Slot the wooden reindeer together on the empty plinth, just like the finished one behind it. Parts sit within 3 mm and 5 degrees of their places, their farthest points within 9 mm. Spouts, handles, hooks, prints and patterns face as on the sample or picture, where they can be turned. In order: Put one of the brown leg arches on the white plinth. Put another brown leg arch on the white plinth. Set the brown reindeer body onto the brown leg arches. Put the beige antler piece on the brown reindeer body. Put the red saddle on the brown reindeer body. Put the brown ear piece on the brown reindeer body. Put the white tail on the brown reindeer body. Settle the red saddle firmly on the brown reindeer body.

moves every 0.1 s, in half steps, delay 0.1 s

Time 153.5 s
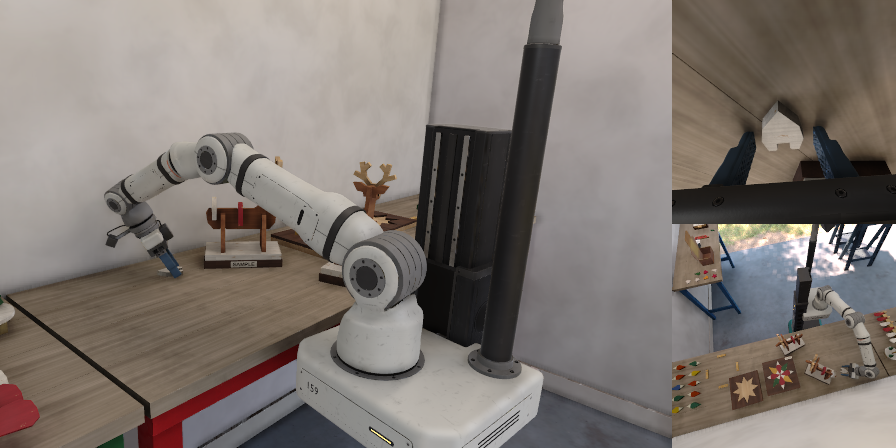C515 R400623562547586519462500593044e444537503

R500500500500500500460
R500500500500500500460
R500498500
R500496500
R500490500
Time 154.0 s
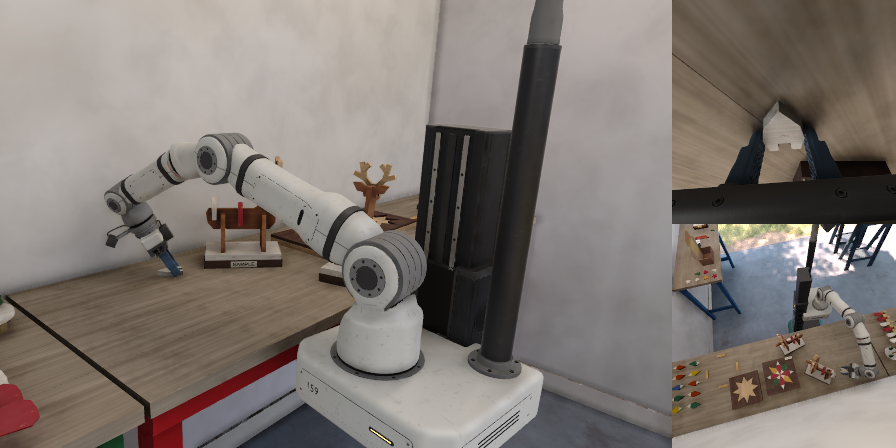C515 R400623562547586519462500593039e444537503

R500480500
R500468500
R500458500
R501456498
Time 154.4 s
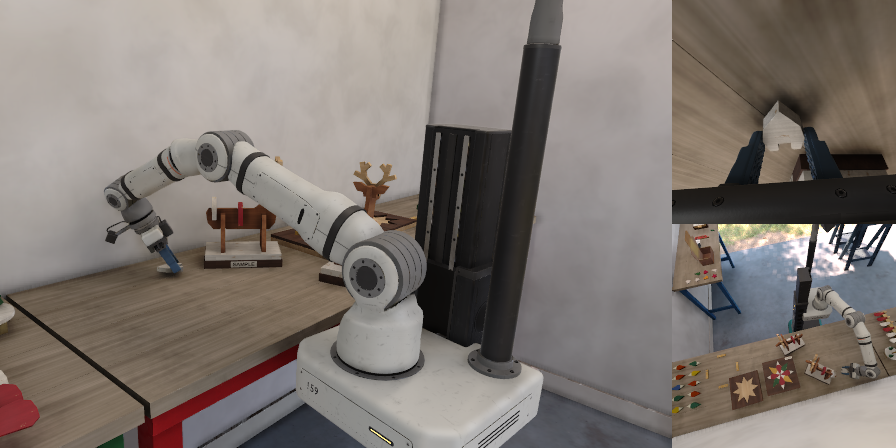C515 R400619562546587519462500593039e445534502

R501464498
R500476500
R499486502
hold
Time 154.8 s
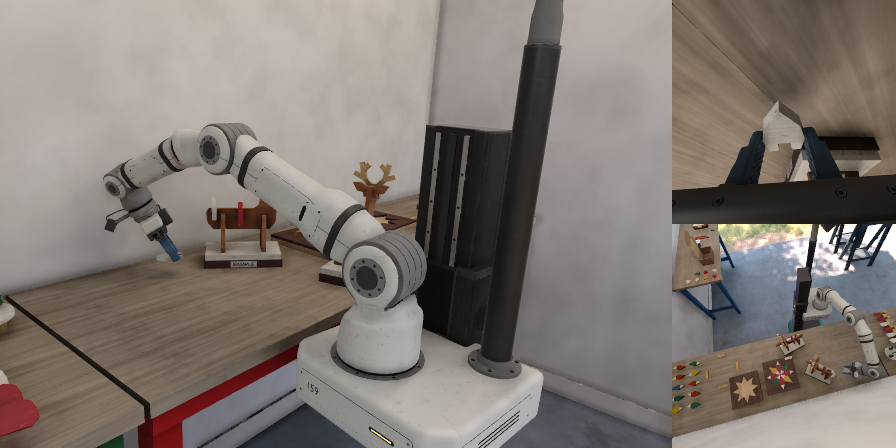C515 R400612562546587519462500593039e446532502

hold
hold
R501498492504502501500
R500494481507506504500
R499488464512512508500
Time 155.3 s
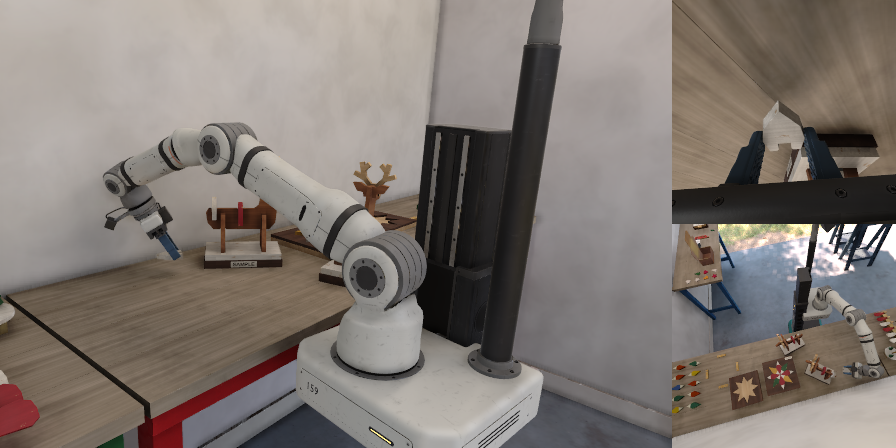C515 R400612562546586520463499593039e446530500

R501484452517518512500
R500480439521522513500
R502478434524526516500
R505478432524526518500
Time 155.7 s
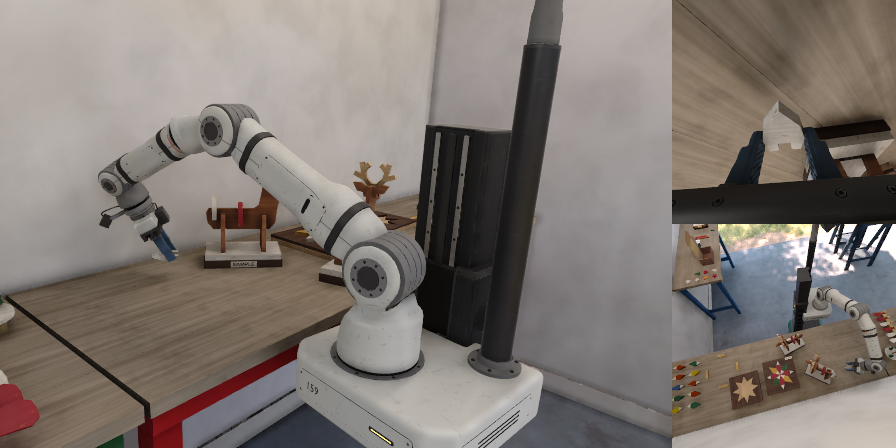C515 R400608551542587525476484596039e449518492

R508478435524526518500
R508478435523526520500
R507480437523526520500
R509480440522526522500
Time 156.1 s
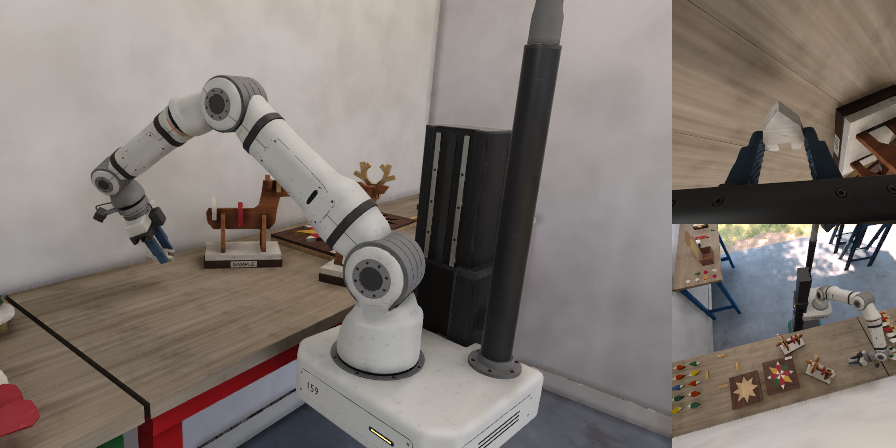C515 R401604537535587534499464593039e454506482

R509482440522526522500
R508482442520524523500
R509480440520524523500
R509480440519524525500
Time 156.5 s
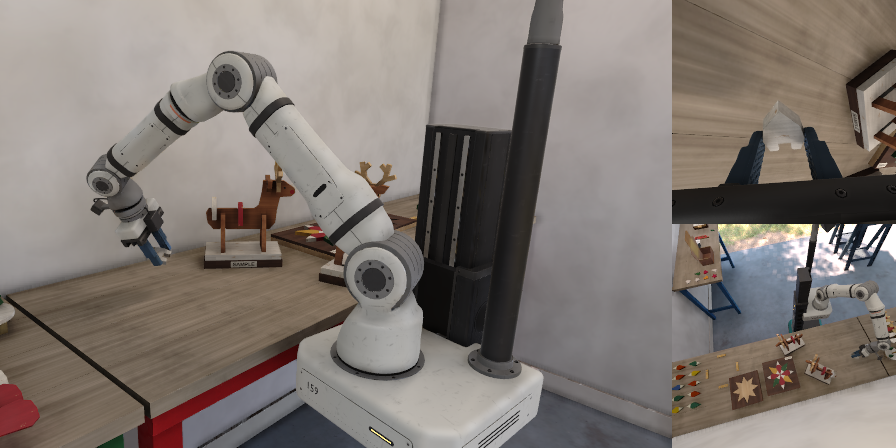C515 R403600526528587541518453587039e460497473

R509480440519524525500
R509480438519524527500
R510478436519524527500
R512478435519524527500
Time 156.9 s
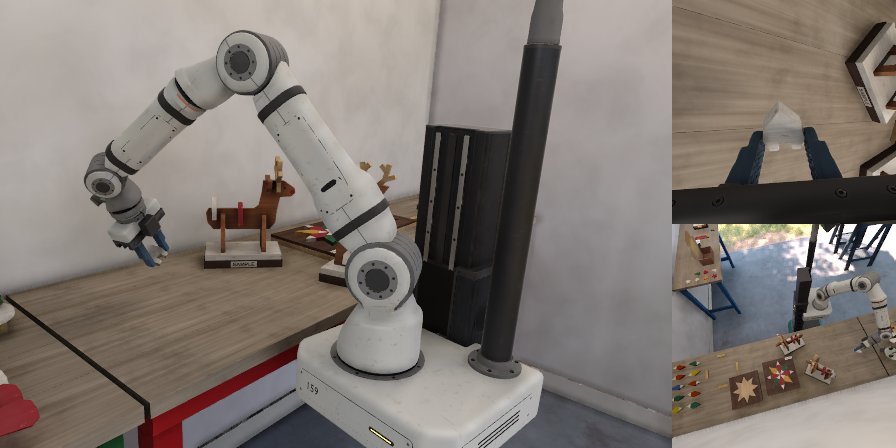C515 R404596514520585549541447575039e466490465

R512476435519524527500
R513476433519524527500
R514476431519524525500
R515476431519524525500
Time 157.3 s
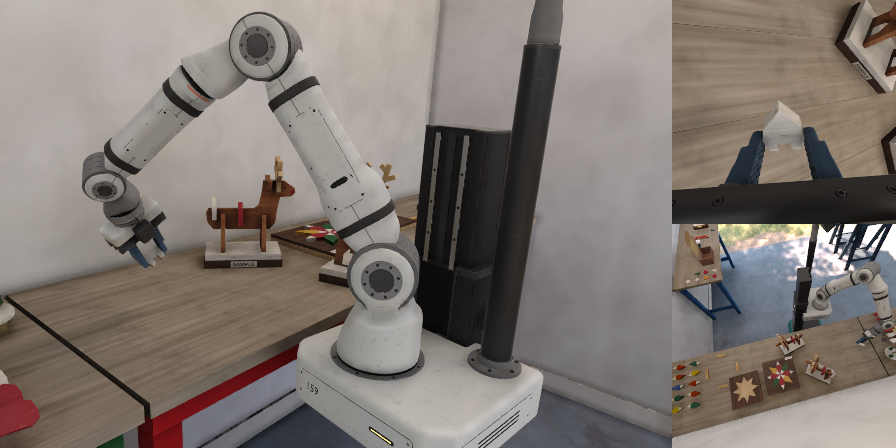C515 R407591499513580558564448557039e472486456

R517476432519524525500
R517476432519524527500
R517476432519524527500
R517476432519524527500
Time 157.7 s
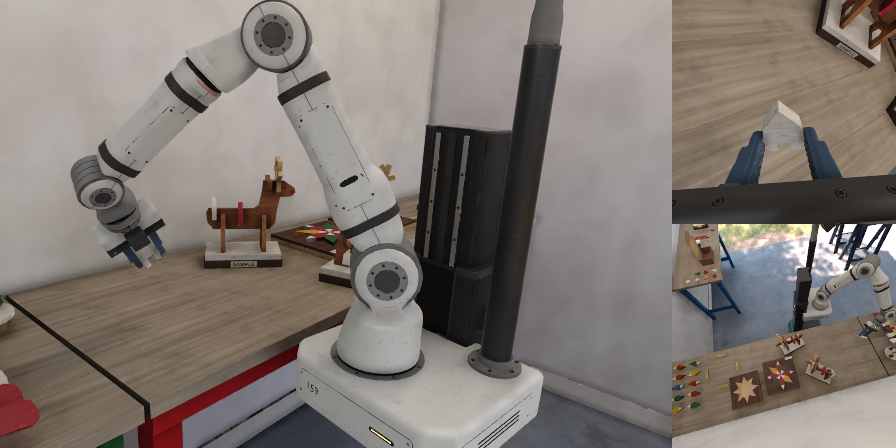C515 R410587487509575566579454541039e477483449

R519476435519524527500
R517476434519524527500
R516476436519522527500
R516476436519520527500
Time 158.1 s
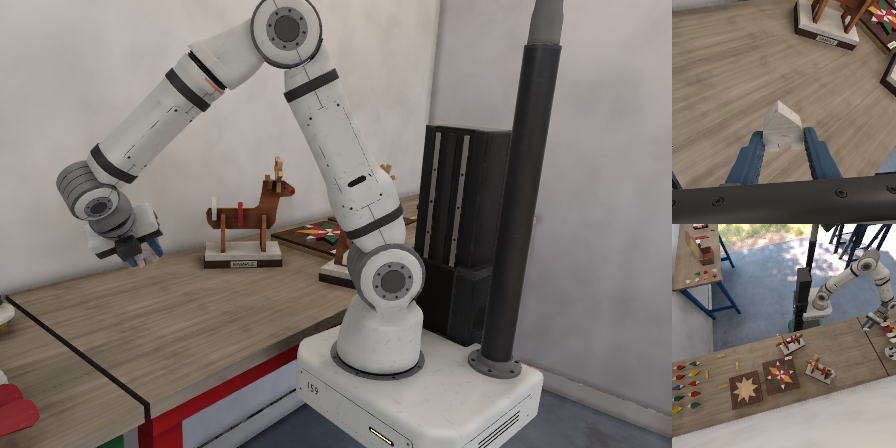C515 R414582474508567574591466521039e479482442

R517478438518520529500
R517478438518520531500
R519478441518518531500
R518480445516516528500
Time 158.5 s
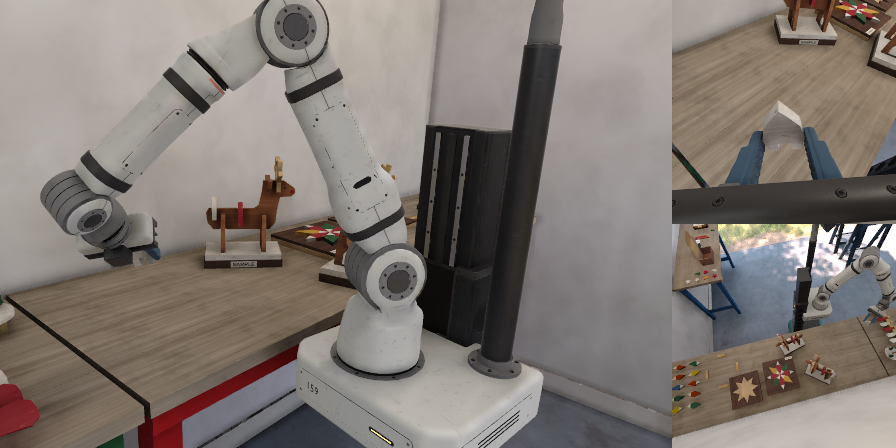C515 R417577461505558581599484505039e481482435

R517484453515514526500
R511488466510510520500
R509490478507506513500
hold
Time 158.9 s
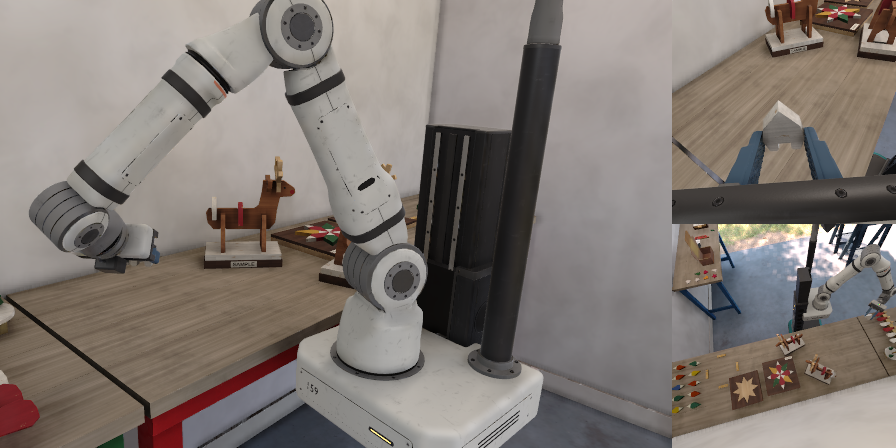C515 R420574452503551586600500496039e482482431

R501498496501502503500
hold
hold
hold
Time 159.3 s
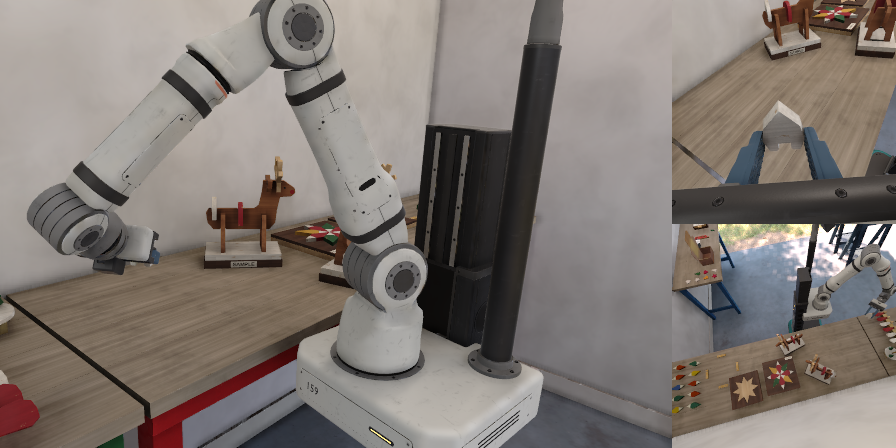C515 R420574451503550586600502495039e481483431

B498500499
B493500496
B485500491
B476500484
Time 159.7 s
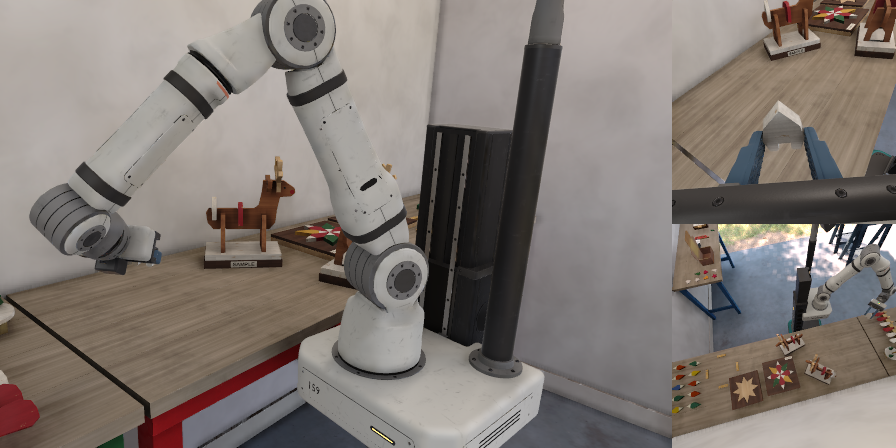C515 R422574453504550586600502495039e483483433

B467501476
R503498505 B459501470
B453501465
B447501459
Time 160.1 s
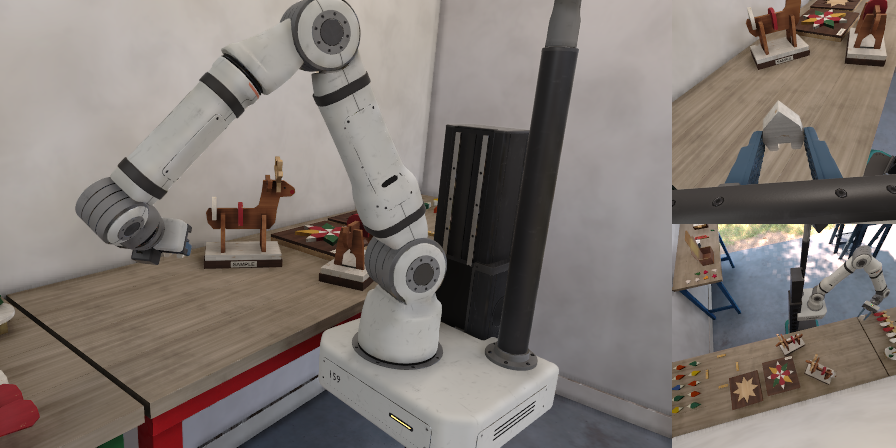C515 R434574469507550586600502490039e494483445

B442501453
B438502449
B436502446
B435503442
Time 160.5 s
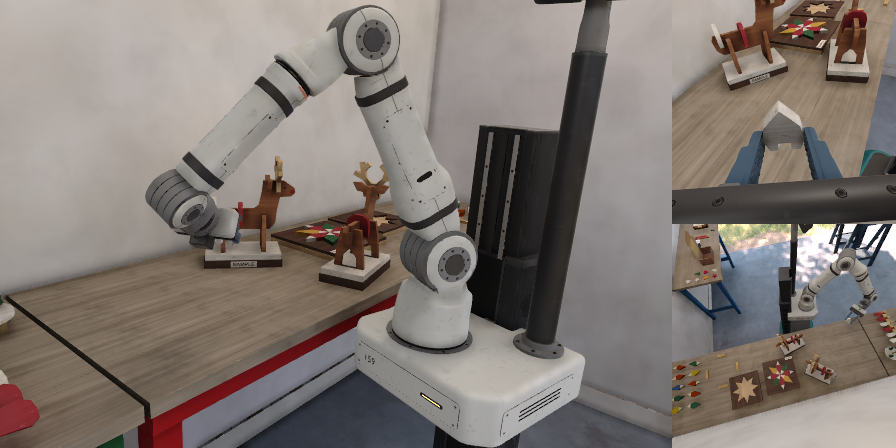C515 R456574495515550585598502481039e511483464

B435504441
B436504442
B439504445
B443504446
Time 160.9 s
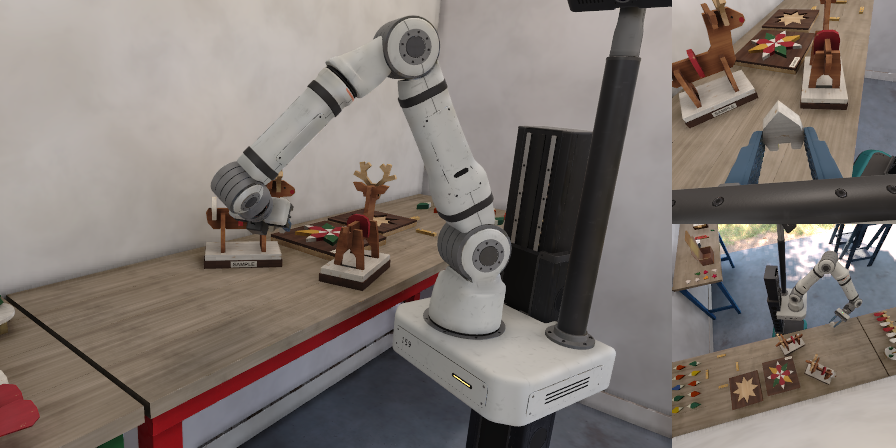C515 R476574517523550583596502472039e531483483

B448505450
B453505456
B460504463
B468504471
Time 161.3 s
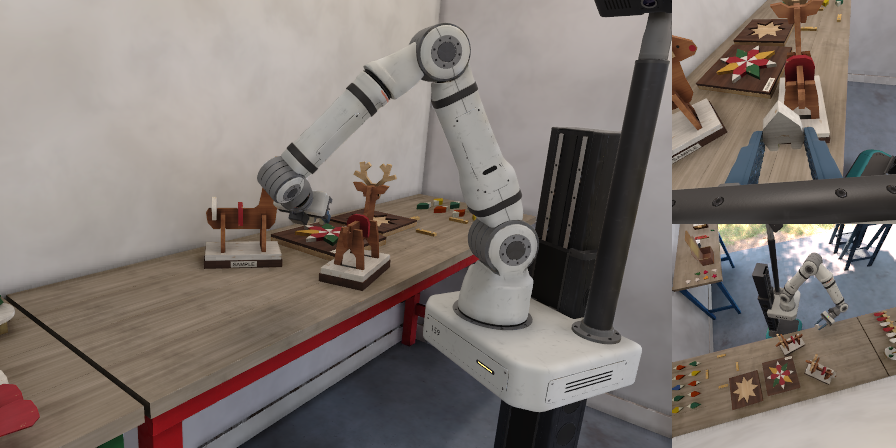C515 R495574537531550581593502463039e547483498

B477504479
B486504486
R499502497
hold
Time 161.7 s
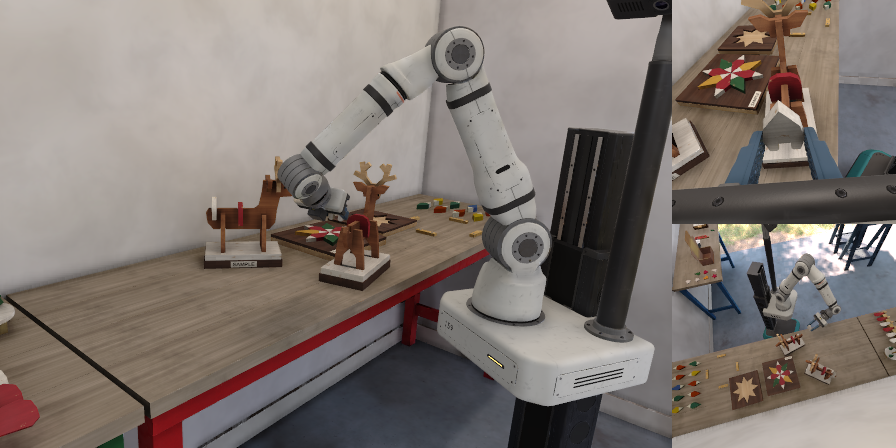C515 R502574544534550579592502460039e552483503

hold
R500498500
hold
hold
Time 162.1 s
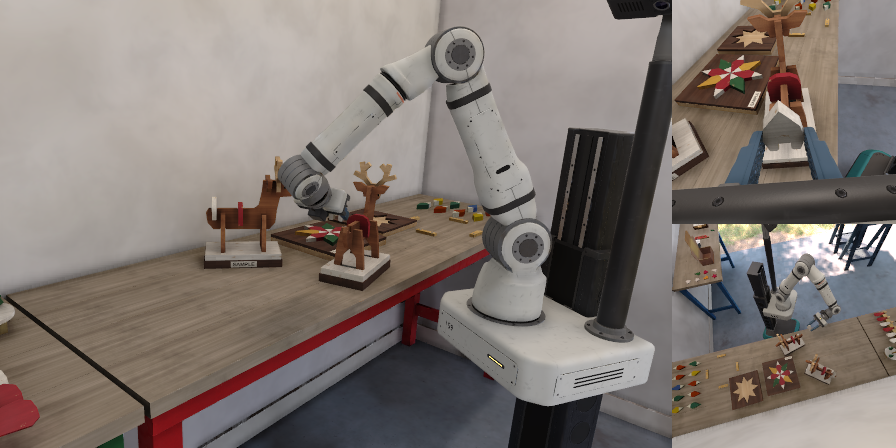C515 R502574544534550579591502460039e552483502

hold
hold
B500500500
R503502505
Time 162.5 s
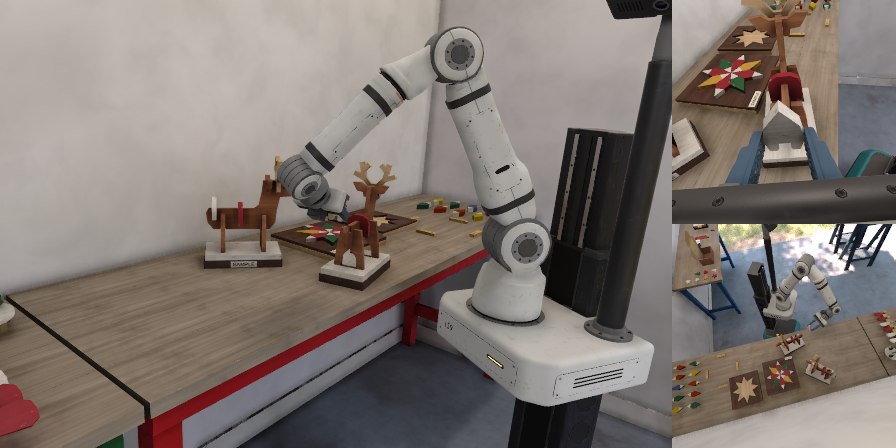C515 R502574544534550579591502460039e552483502

R506504514
R512506527
R520508538
R522512549
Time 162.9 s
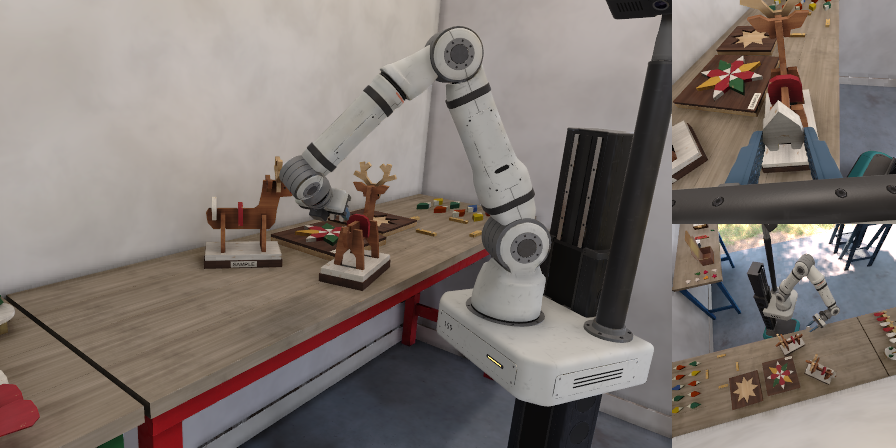C515 R504575548534550579591502460039e553482504

R526516557501500498500
R525514554
R522512545
R513508531500500500500
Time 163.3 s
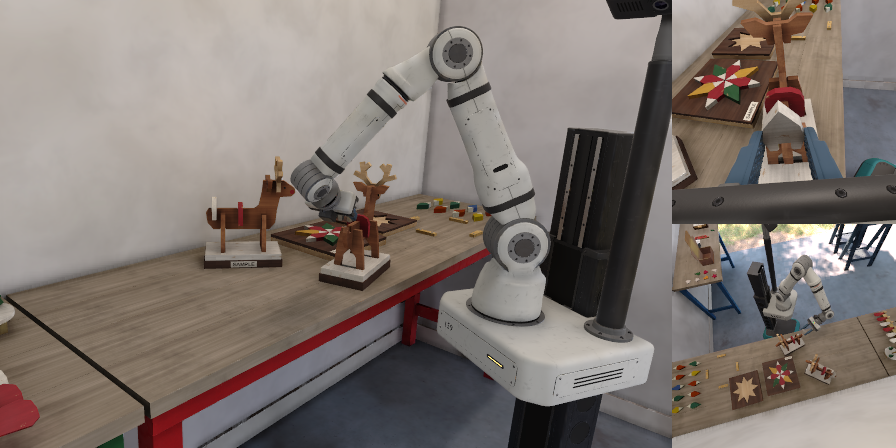C515 R509578559535550579591501460039e554482508

R510506522
hold
hold
hold
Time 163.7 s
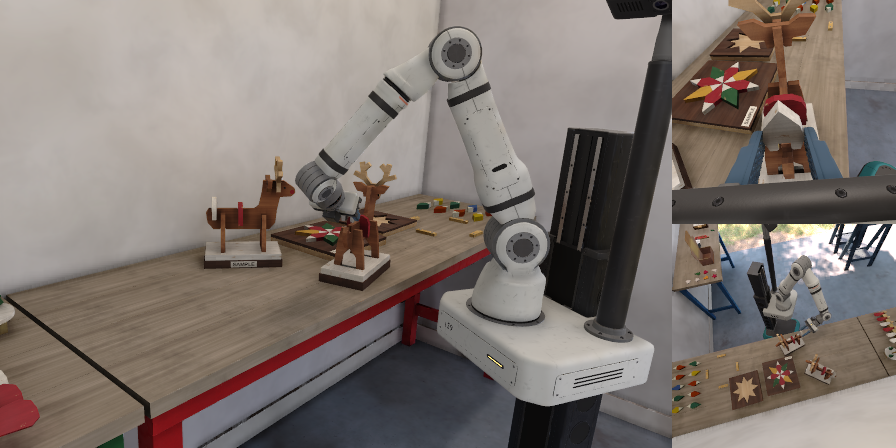C515 R510579561535550579591501459039e554482510

R500502500
R500508500
R502516501
R502520501
R500522500
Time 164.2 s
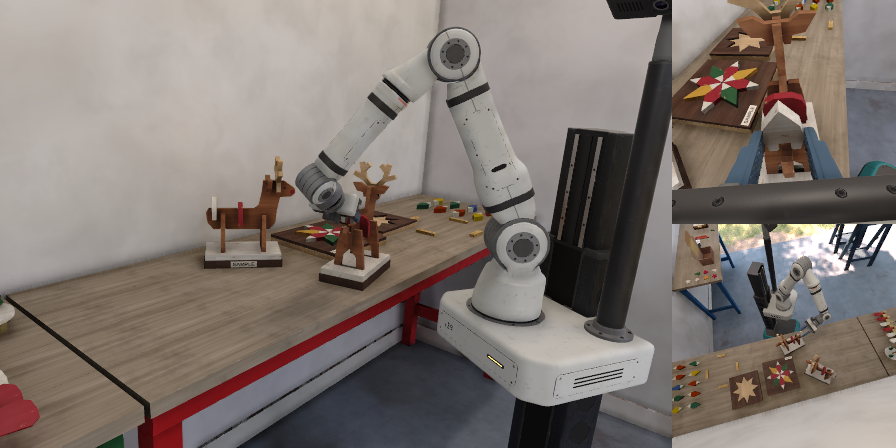C515 R510581561535550579591501459039e552482510

R500520500
R501516498
R501510498
R500510500
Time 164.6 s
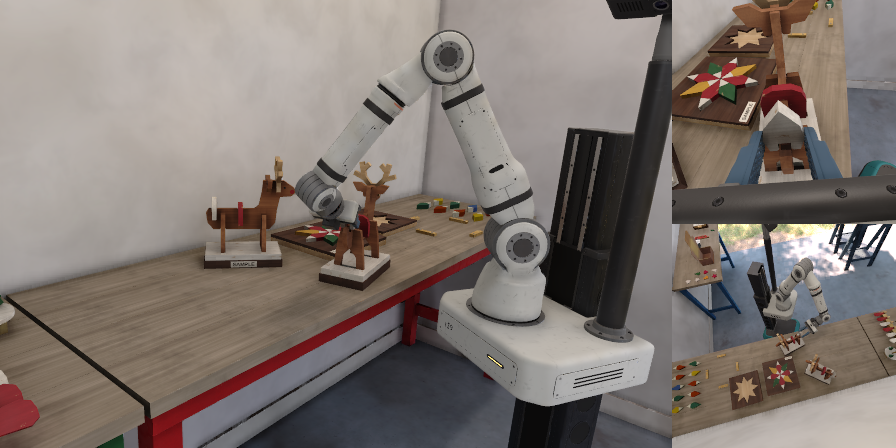C515 R510584561535549580591501460039e550484510

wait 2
R501506503
hold
R501508503
R501512503
R501518503
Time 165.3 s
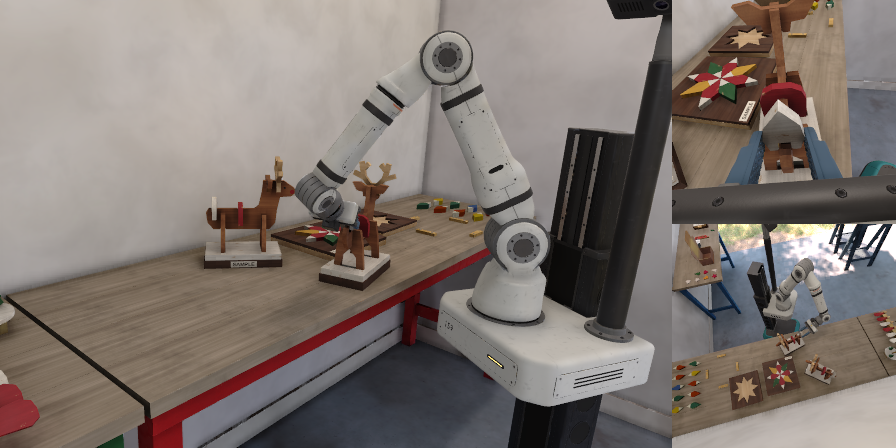C515 R510584561535549580591501459039e549484510

R501520503
R504516501
hold
hold
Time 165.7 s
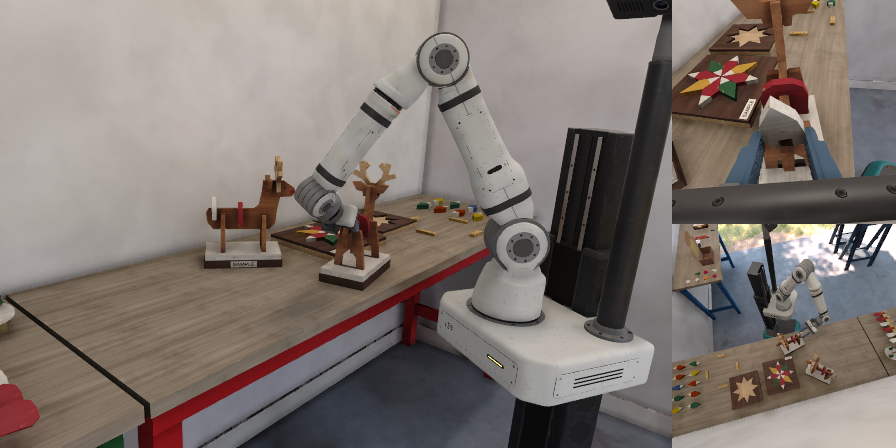C515 R510586561534549580592502460038e548485510

hold
R504506501
R502504501
R502502501
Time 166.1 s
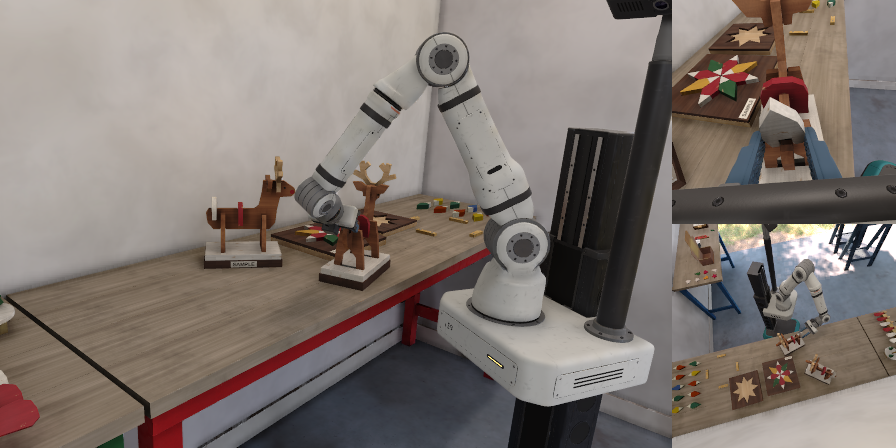C515 R510586561534549580592501460038e548485510

R500500500498502499516
hold
hold
hold
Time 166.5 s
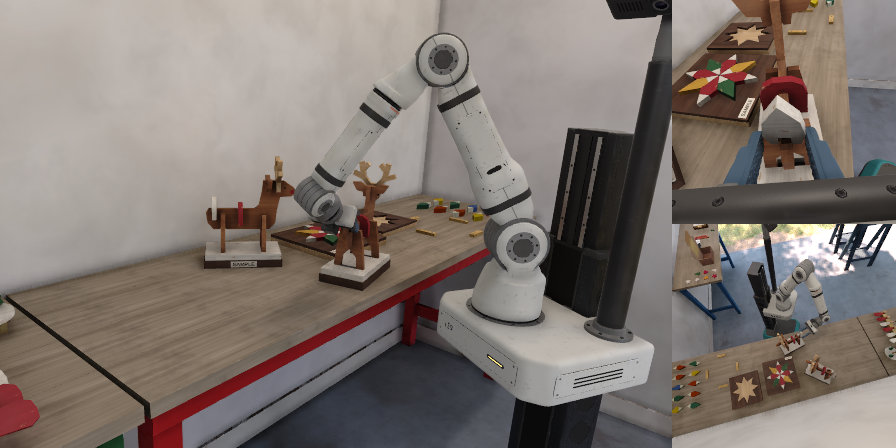C515 R510586561535550579591501459050e548485510

hold
hold
R501500498
R498496493
R496490486
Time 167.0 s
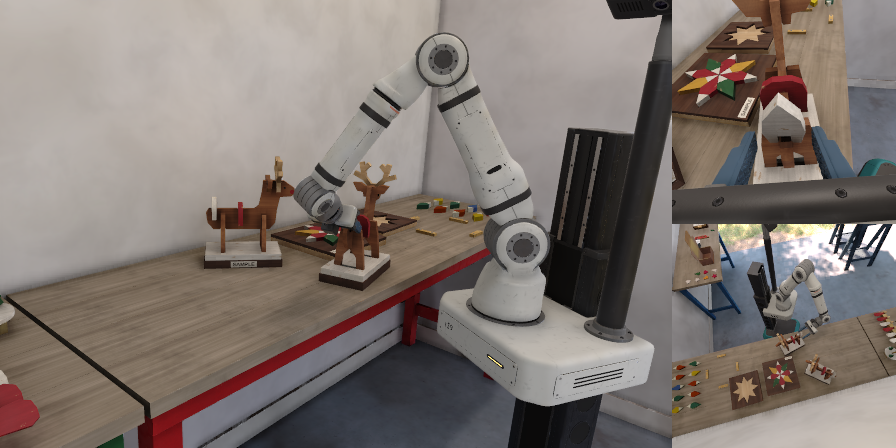C515 R510586561535550579591501459054e548485510

R491476481
R492464479
R494452486
R498446493
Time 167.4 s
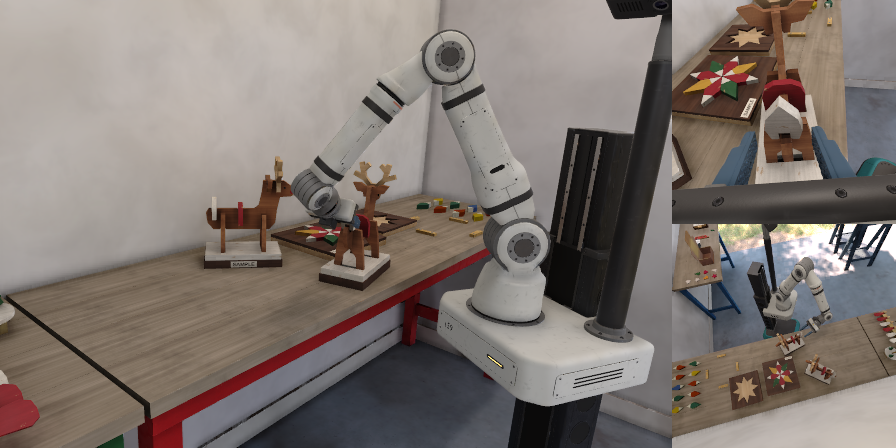C515 R508580557535550579591501459054e552483508

R500444500
R502446501
R501456503
R501470503
